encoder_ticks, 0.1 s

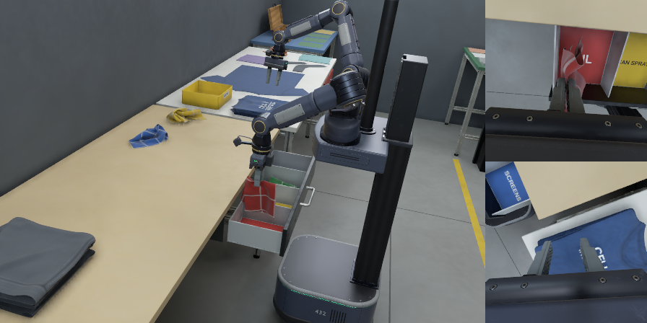R joints 34 27 21 92 -22 59 -81, 473 -347 1012, 4 17 -98, 97 -24 0, 42. L joints 95 47 63 112 103 -56 -171, 297 480 867, 0 1 -100, 2 -100 -1, 3. Torso joints 580. Base. Camera -50 1929 1633, 25 -87 -42, -95 -31 8
2438,2360,2289,3090,1796,2721,1124,42,3130,2580,2768,3321,3223,1407,104,3,580,0,0,2048

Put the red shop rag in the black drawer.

2438,2360,2289,3090,1796,2721,1124,42,3133,2588,2759,3296,3222,1408,95,0,580,0,0,2048
